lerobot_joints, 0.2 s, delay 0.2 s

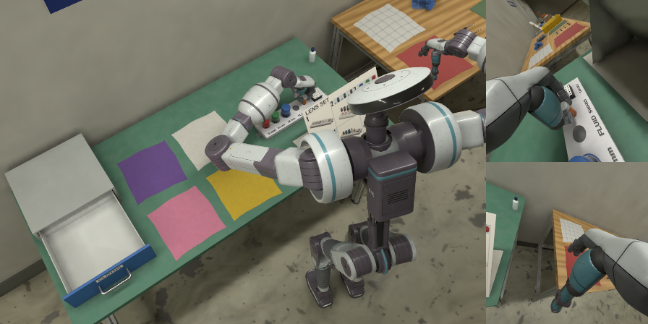R joints 70 107 -50 131 70 -52 47, 518 -502 281, 0 0 -100, 99 -15 0, 119, tips 21 -14 152, 30 130 154, 6 130 155. L joints 73 36 -61 103 71 -60 -18, 675 -3 68, 3 -5 -100, -32 95 -6, 13, tips 20 -39 152, 29 -74 154, 6 -70 154. Torso joints 474. Base. Camera -620 606 1742, 52 -11 -85, -28 -96 -5
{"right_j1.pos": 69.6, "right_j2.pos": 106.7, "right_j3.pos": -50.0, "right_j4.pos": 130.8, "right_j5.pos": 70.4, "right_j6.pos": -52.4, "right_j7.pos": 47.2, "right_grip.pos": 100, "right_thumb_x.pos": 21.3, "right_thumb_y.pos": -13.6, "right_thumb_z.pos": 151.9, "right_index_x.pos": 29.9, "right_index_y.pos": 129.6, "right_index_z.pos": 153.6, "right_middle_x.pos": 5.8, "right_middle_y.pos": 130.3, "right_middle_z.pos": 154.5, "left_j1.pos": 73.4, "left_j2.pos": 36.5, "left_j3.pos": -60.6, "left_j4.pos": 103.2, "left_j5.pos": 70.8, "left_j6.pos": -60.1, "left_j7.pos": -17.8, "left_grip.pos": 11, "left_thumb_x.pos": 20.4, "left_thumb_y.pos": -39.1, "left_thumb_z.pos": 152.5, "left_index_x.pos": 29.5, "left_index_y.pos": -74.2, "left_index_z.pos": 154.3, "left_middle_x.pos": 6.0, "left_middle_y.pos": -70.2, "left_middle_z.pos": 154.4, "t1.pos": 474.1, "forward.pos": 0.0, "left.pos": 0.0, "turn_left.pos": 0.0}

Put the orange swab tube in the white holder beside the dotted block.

{"right_j1.pos": 69.6, "right_j2.pos": 106.7, "right_j3.pos": -49.9, "right_j4.pos": 130.8, "right_j5.pos": 70.4, "right_j6.pos": -52.5, "right_j7.pos": 47.2, "right_grip.pos": 100, "right_thumb_x.pos": 21.2, "right_thumb_y.pos": -13.5, "right_thumb_z.pos": 151.9, "right_index_x.pos": 30.0, "right_index_y.pos": 129.5, "right_index_z.pos": 153.6, "right_middle_x.pos": 5.7, "right_middle_y.pos": 130.2, "right_middle_z.pos": 154.5, "left_j1.pos": 73.4, "left_j2.pos": 36.5, "left_j3.pos": -60.6, "left_j4.pos": 103.2, "left_j5.pos": 70.8, "left_j6.pos": -60.1, "left_j7.pos": -17.8, "left_grip.pos": 12, "left_thumb_x.pos": 20.4, "left_thumb_y.pos": -38.1, "left_thumb_z.pos": 152.5, "left_index_x.pos": 29.5, "left_index_y.pos": -75.3, "left_index_z.pos": 154.3, "left_middle_x.pos": 6.0, "left_middle_y.pos": -71.3, "left_middle_z.pos": 154.4, "t1.pos": 474.1, "forward.pos": 0.1, "left.pos": 0.0, "turn_left.pos": 0.0}
